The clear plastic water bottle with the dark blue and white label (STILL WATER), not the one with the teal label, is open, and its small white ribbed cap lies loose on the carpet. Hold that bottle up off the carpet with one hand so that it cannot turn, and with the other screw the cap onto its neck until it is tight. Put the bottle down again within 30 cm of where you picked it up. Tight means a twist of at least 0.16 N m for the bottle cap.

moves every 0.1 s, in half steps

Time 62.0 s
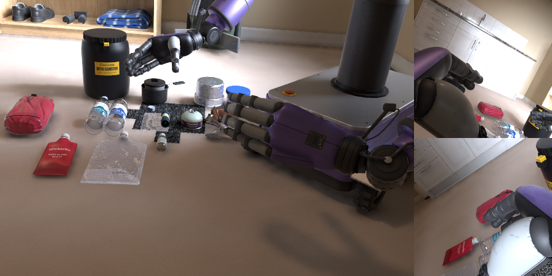C527 R458620643477537410404506527168t526482716i537682718m507683719r478684713l451681680e584513739 L548602496465526590589539524168t526518716i537318718m507317719r478316713l451319680e695530461

R500498500 L502496500
L502498500
Ri501500500m501500500r500482502l500496502
Ri503500500m502500500r501428488l503461511 L500498502
Ri504500500m503500500r503398448l510407492
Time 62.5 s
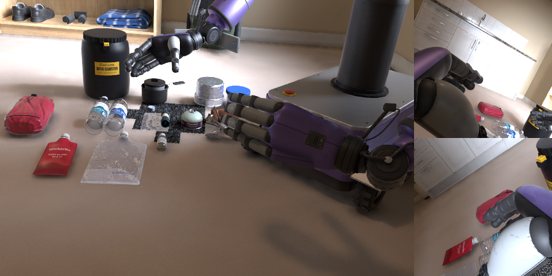C527 R458620643477537410404506527168t526482716i537682718m508683719r478671714l451677682e584513739 L548602496465526590589539524168t526518716i537318718m507317719r478316713l451319680e695530461

Rm503500500r504416408l513396443
Rr503464422l509436421
Rr501494460l502484440
Rl500501478
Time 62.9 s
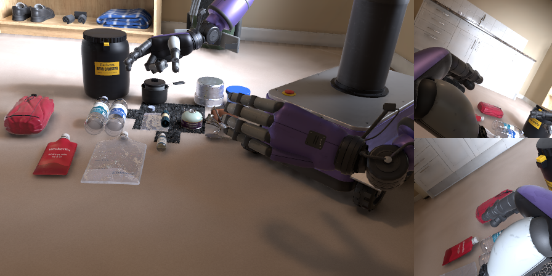C527 R458620643477537410404506527168t526481716i541682718m511683719r482570619l463566614e584513739 L548602496465526590589539524168t526518716i537318718m507317719r478316713l451319680e695530461

Rr501500497l501500496
Rl501500497
Rl501501497 Li502500500m501500500r500518502l500504502
Li503500500m502500500r501572489l503539511
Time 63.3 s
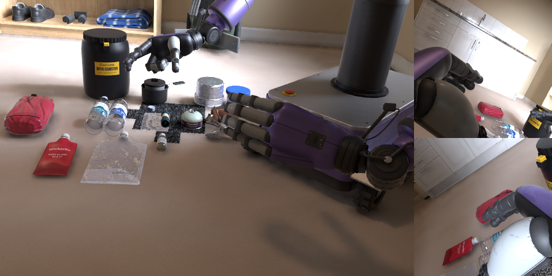C527 R458620643477537410404506527168t526481716i541682718m511683719r483570616l463567607e584513739 L548602496465526590589539524168t526518716i537318718m507317719r478321713l451320681e695530461

Rl501501498 Li504500500m503500500r503602448l510593492
Rl500501498 Lm503500500r504584407l513604443
Lr503536421l508564421
Lr501506460l502516440
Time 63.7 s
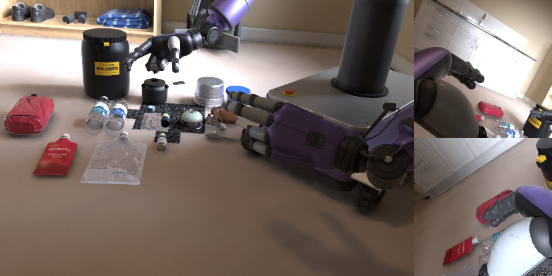C527 R458620643477537410404506527168t526481716i541682718m511683719r483570616l463568605e584513739 L548602496465526590589539524168t526519716i541318718m511317719r482430626l463435631e695530461

Ll500499478
Rt500501500i501498501m500499500 Lt500499500i500502501m500501500r501500497l501498491
R497498488508498505500t500509502i501488501m500491500 L479496506492494501500t500491502i500512501m500509500
R492496467521494514500t500514502i500486501m500488500 L447494514480486502500t500486502i500514501m500512500
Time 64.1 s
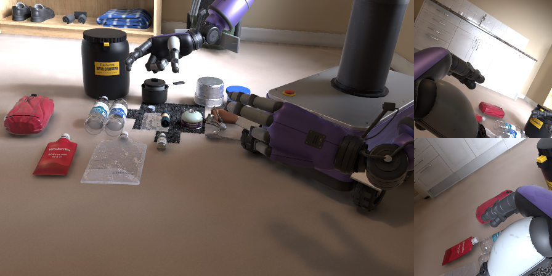C527 R457620643477537410404506527168t526481716i542681719m511682719r483570616l463568605e585513739 L547602496464527589589539524168t526519716i541319719m511318719r483430616l463433606e695531461

R487492457529492518500t500514501i500489500m500488500 L428488521472482504500t500486501i500511500m500512500
R485490463531492516500t500508500i500490499m500488500 L424484518468480504500i500510499m500512500
R482488471533494517500i500489500m500488500 L429480511468478504500i500511500m500512500
R482486477533496517500i500489500m500488500 L433474505468476504500i500511500m500512500
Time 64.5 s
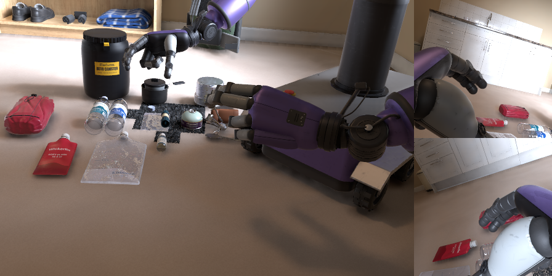C527 R454620635477555420403487519136t526499720i541660719m511663719r483570616l463568605e590517734 L529601499452545576585547526136t526501720i541340719m511337719r483430616l463432605e696532463

R481486483531498516500t500503498i500488500m500488500 L440470501468474504500t500497498i500512500m500512500
R479484490531498516500t500510500i500489500m500488500 L444464498470474504500t500490500i500511500m500512500
R476482498531500516500t500512500i500488500m500488500 L448460492470474504500t500488500i500511500m500512500
R474480504531500516500t500511500i500488500m500488500 L453454486470474504500t500488500i500505500m500512500
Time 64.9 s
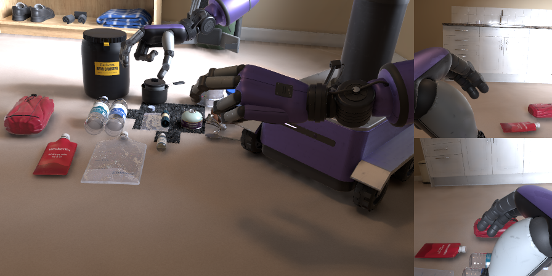C527 R449618634471571436405472512113t526507718i541645720m511648719r483570616l463568605e597522726 L516595497441560554580553529113t526493718i541354720m511353719r483430616l463432605e699533465

R475480512533502517500t500510500i500488500m500488500 L461450483472474504500t500489500i500505500m500505500
R475478518533504515500t500511500i500495500m500490500 L467446481472474502500t500489500i500504500m500504500
R476474526533504513500t500511500i500496500m500495500 L476440476472474500500t500489500
R475472532533506513500t500511500m500497500 L484434473474474500500t500494500i500504500m500506499r500500498l500499498
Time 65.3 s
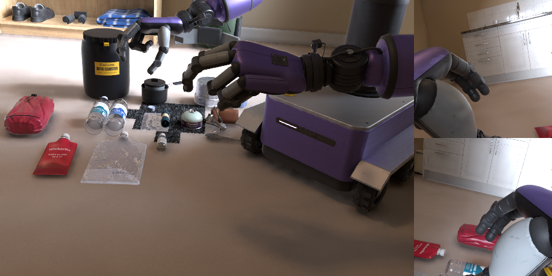C527 R443614639463582456408461504088t526520718i541635720m511634719r483570616l463568605e604526718 L508585490433569528574559532093t526479718i541360720m511360719r483430616l463432605e700533465

R477472538533506513500t500511500 L492432469474474500500t500498500i500501500m500501500r499500500l500500499e490498495
R479472541533506513500t500506499i500495499m500495499r500500498l501500498 L496432468474474498500t500495500i500503500m500502500r499500500e487496491
R478468547533508511500t500502500i500499500m501500500r499500500l501500500 L505426464476474496500t500499500i500499500m500498501r500500501l501500501e485494491
R480466551533510509500t500504500i500498500m500498500r500500499l500500499 L513426463476474494500e485494491
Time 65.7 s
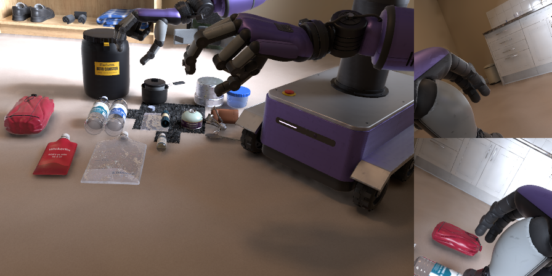C527 R437608650455587480411454497075t526530717i541631719m511631719r483570615l463568604e610530709 L508571481432574501569563536085t526474718i541363720m511362719r482430615l462432604e700532464

R487474539525508508500t500501500i500502500m500502500r500500501l500500501 L514444471482480495500e484496493
R495490518m500501500 L507474488
Ri500502500
R500500498
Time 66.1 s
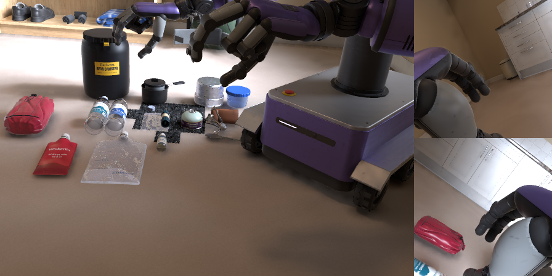C527 R435605656452588492413452494075t526531717i541632719m511633719r483570616l463568605e612532704 L510564477435575489567564538088t526475718i541361720m511361720r483430615l463431604e698532463

hold
hold
hold
L502496502
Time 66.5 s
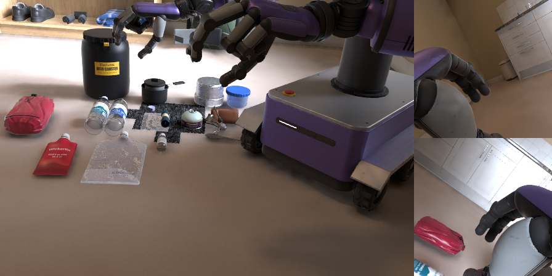C527 R435605656452587492413451494076t526531717i541633719m511633719r483570616l463568605e612532703 L510564477435575489567564537088t526475718i541361720m511361720r483430615l463431604e699532463

hold
hold
hold
R500502502 L500502502e495510516
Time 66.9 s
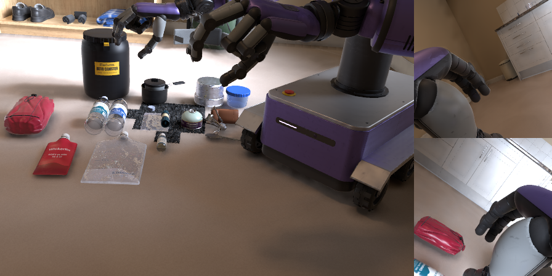C527 R435605656452587492413451494076t526531717i541633719m511633719r483570616l463568605e612532703 L510564477434575489567564537088t526475718i541361720m511361720r483430615l463431604e699532463

R502512502e490516493 L502512502e501534542
R504524502e493528487 L502526502e506556559
R504536502500500498500e495540482 L502538502e505572567
R502542502500500500500e496548478 L502544500500498502500e505576571
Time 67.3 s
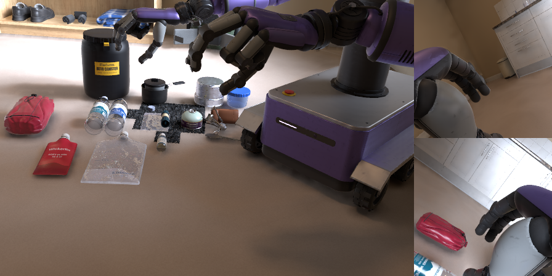C527 R435612656453588492412452494076t526531717i541633719m511633719r483570616l463568605e613536702 L510571477436576491568563537088t526475718i541361720m511361720r483430615l463431604e701541472

R502552502e496550476 L504552502e504578577
R502554502e496550474 L502552500e501574572
R502546500500500500500e496548478 L502546502e498566558
R502538500e495546482 L502538502e495560546
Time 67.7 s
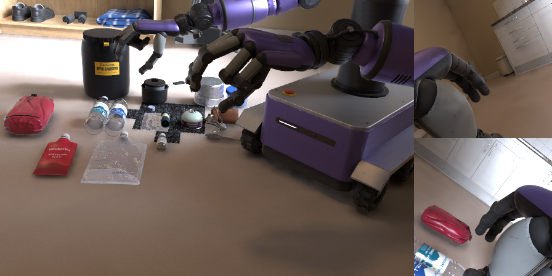C527 R436622656453588492412452494076t526531717i541633719m511633719r483570616l463568605e613545699 L510582477435576491568563537088t526475718i541361720m511361720r483430615l463431604e703556484

R502538502e495544484 L500536502e493558542
R500542502e493544485 L500542502e491556537
R500538500e493544487 L500538500e491554533
R502538500e495544486 L502536502e492552531
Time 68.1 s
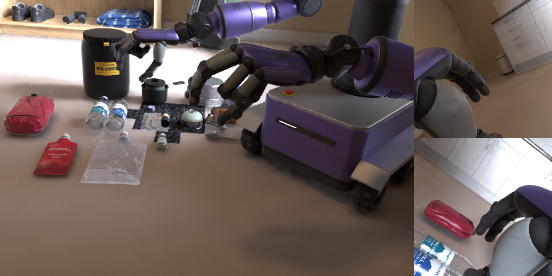C527 R436632656453588492412453494076t526531717i541633719m511633719r483570616l463568605e614554697 L510591478435575490568563537088t526475718i541361720m511361720r483430615l463431604e703568491

R502540502e495544486 L502538500500498500500e492552529
R500542500e493544485 L500542500e492552529
R500540500e493544487 L500538500e490550527
R500540500e493544485 L500538500e492550529
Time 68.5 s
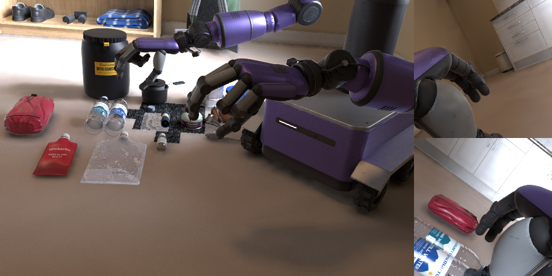C527 R436641657453588492412453494076t526531717i541633719m511633719r483570616l463568605e614562696 L510601477436576490568563538088t526475718i541361720m511361720r483430615l463431604e702579496

R500538500e495544486 L500536502e492548527
R498538498e493544485 L500538500e492548531
R498536498e495542486 L500536498e492548529
R500536500e495544486 L500536500e490548531
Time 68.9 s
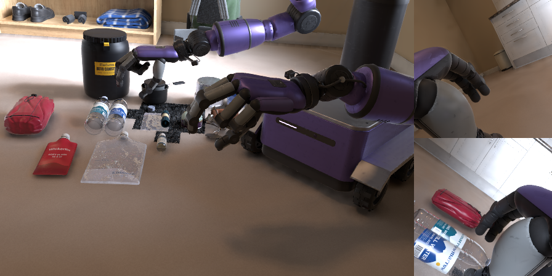C527 R436650656453588492412453494076t526531717i541633719m511633719r483570616l463568605e613570694 L510609477435576490568563538088t526475718i541361720m511361720r483430615l463431604e702589502

R498530498e497542486 L498526500e488548531
R496520498500500502500e495538490 L498518500498500504500e488542527
R496510498e495526488 L498506498e488526527
R498500498498500502500e495514490 L500498498
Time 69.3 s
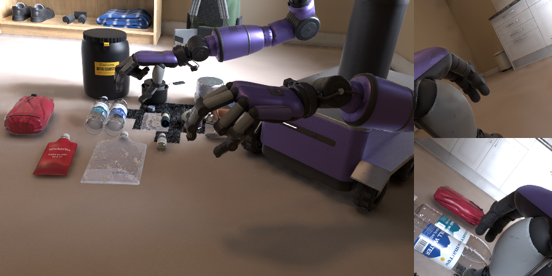C527 R435654656453588492412452494076t526531717i541633719m511633719r483570616l463568605e614577692 L510613477435575490567564537088t526475718i541361720m511361720r483430615l463431604e701597508

Re495506492 L500492500
hold
hold
hold
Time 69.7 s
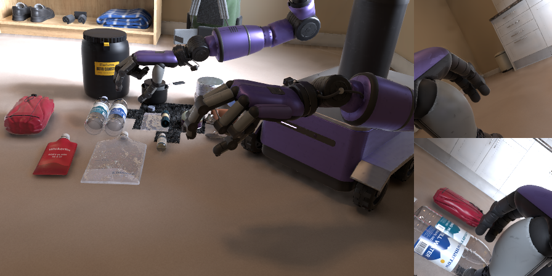C527 R435654655452587491413452494076t526531717i541633719m511633719r483570616l463568605e614577692 L510612477434575490567564537088t526475718i541361720m511361720r483430615l463431604e700597509

R488526497
R475550492
R471560492502502500500
R474548494
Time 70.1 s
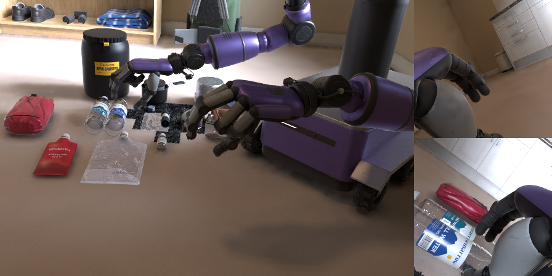C527 R430663654452587492413451494076t526531717i541633719m511633719r483570616l463568605e608581688 L510612477434575489567564537088t526475718i541361720m511361720r483430615l463431604e700597509

R480540496 L500498500
R482534497
R486528497
R488522499
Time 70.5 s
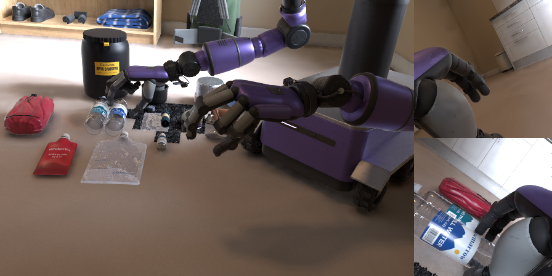C527 R426671653452587492413451494076t526531717i541633719m511633719r483570616l463568605e603585684 L510612477434575490567564537088t526475718i541361720m511361720r483430615l463431604e700597509

R494512500500500500500
hold
hold
hold
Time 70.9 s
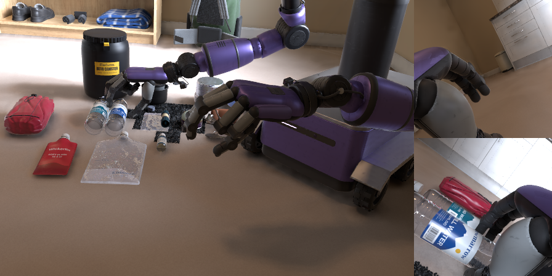C527 R425671653452587492413451494075t526531717i541633719m511633719r483570616l463568605e602585684 L510612477434575489567564537088t526475718i541361720m511361720r483430615l463431604e700597509

Rt500504500i500495500
hold
Rt500504500i500501500
Rt500503500
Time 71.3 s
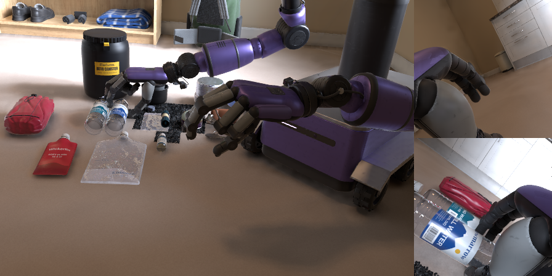C527 R425672653452587492413451494071t526535717i542632719m511633719r483570616l463568605e602585684 L510612477434575489567564537088t526475718i541361720m511361720r483430615l463431604e700597509

Rt500503500
Rt500503500
Rt500503500
hold
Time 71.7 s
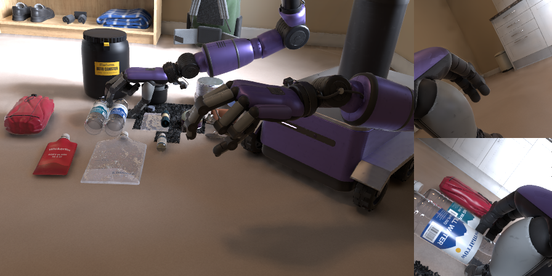C527 R425672653452587492413451494068t527538717i542633719m511633719r483570616l463568605e602585684 L510612477434575489567564537088t526475718i541361720m511361720r483430615l463431604e700597509

Rt500502500
Rt500498500
Rt500510499i499494500m500494499r500501497l501501497
Rt501522495i499488498m499489497r500500495l501501495
Rt502531492i499484497m499485496r500500495
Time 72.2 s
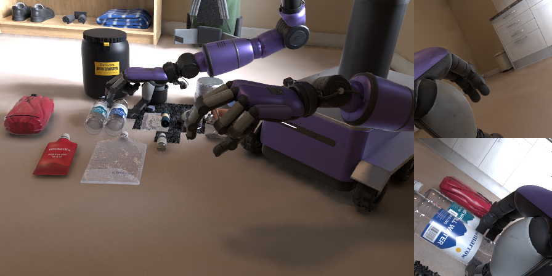C527 R425672653452587492413451494063t526542717i541631719m511631719r483570612l463569601e602585684 L510612477434575489567564537088t526475718i541361720m511361720r483430615l463431604e700597509

Rt502529493r500500495l501501496
Rt503529493i499484497m500484496r500501495l501501496
Rr500501495l501501496
Rr499501495l500501496
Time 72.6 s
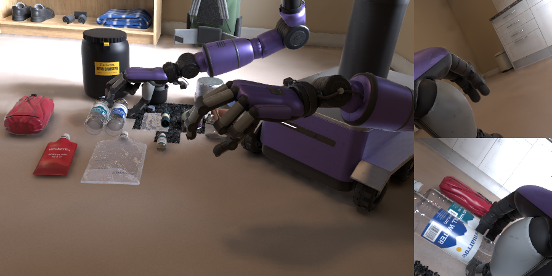C527 R425672653452587492413451494060t526543717i542630719m511629718r483571606l463570596e602585684 L510612477434575489567564537088t526475718i541361720m511361720r483430615l463431604e700597509

Ri498485498r499501495l500501496
hold
Rr500501496l500501496
hold
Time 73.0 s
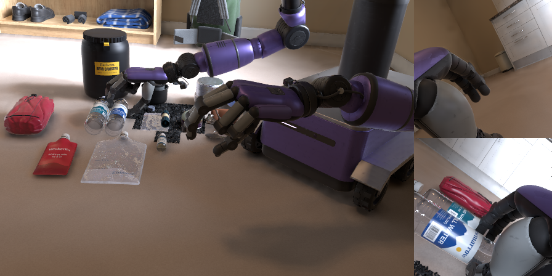C527 R425672653452587492413451494060t526543717i541629719m511629718r483572600l462572591e602585684 L510612477434575489567564537088t526475718i541361720m511361720r483430615l463431604e700597509

R500498502r500502497l500501497
hold
Rr499503499l500501499
hold
hold
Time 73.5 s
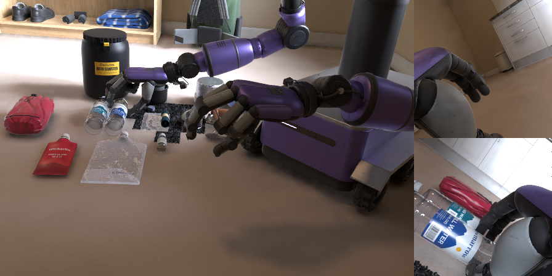C527 R425672653452587492413451494060t526543717i541629719m511629718r482575598l461573589e602585684 L510612477434575489567564537088t526475718i541361720m511361720r483430615l463431604e700597509

R500468500
R500440498
R501426490
R506434480500498502500
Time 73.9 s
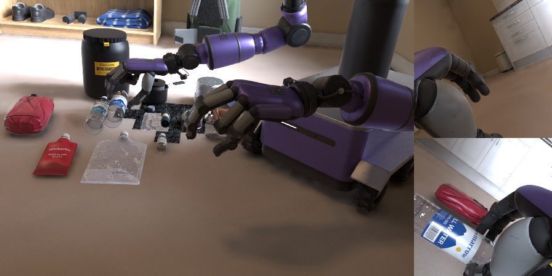C527 R425662652452587492413452495060t526543717i541629719m511629718r482575598l461573589e604584686 L510612477434575489567564537088t526475718i541361720m511361720r483430615l463431604e700597509

R507436464500496504500
R510438451498494506500e508496501
R511438435498492506500
R514442425497492508500e507502490 L498494502500500498500
